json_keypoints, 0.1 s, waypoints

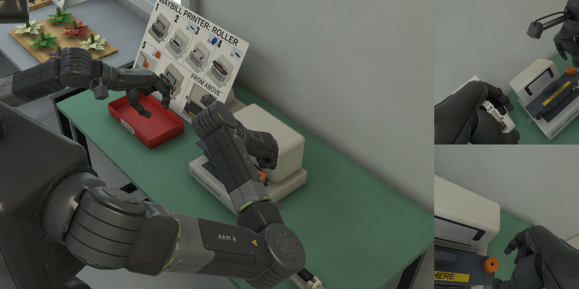R 502 -186 162, 9 0 -100, 81 -58 7, 29, tips 15 16 124, 16 76 125, 6 44 74, -10 40 66, -21 39 59. L 461 88 241, 25 -24 -94, -83 44 -34, 32, tips 15 -23 124, 24 -69 125, 6 -71 125, -10 -40 67, -21 -39 60. Base. Camera -303 -647 1052, 61 44 -66, 58 -81 -1
{"right": {"points": [491.8, -186.1, 281.9, 482.6, -172.3, 160.6, 522.2, -200.2, 164.1], "thumb": [15.2, 16.4, 124.4], "index": [15.6, 76.1, 125.2], "middle": [5.9, 43.9, 73.7], "ring": [-9.9, 40.0, 65.6], "little": [-21.3, 39.2, 59.1]}, "left": {"points": [430.9, 117.7, 353.8, 439.5, 100.0, 232.6, 482.9, 76.9, 250.3], "thumb": [15.2, -22.5, 124.4], "index": [23.9, -69.1, 125.5], "middle": [5.8, -70.5, 125.4], "ring": [-9.9, -40.0, 66.5], "little": [-21.0, -39.2, 60.0]}, "base": [0.0, 0.0, 0.000]}

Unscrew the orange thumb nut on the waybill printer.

{"right": {"points": [502.3, -184.5, 271.9, 490.9, -172.0, 151.3, 523.4, -197.5, 152.7], "thumb": [15.2, 19.8, 123.9], "index": [15.6, 72.5, 124.7], "middle": [5.9, 43.9, 74.5], "ring": [-10.0, 40.4, 66.3], "little": [-21.1, 39.1, 59.0]}, "left": {"points": [430.5, 117.1, 354.0, 440.8, 98.6, 233.4, 480.9, 77.4, 249.8], "thumb": [15.2, -27.1, 123.9], "index": [23.4, -66.2, 125.0], "middle": [5.8, -67.6, 124.9], "ring": [-9.9, -40.0, 65.4], "little": [-20.9, -39.1, 59.0]}, "base": [0.3, 0.2, 0.000]}
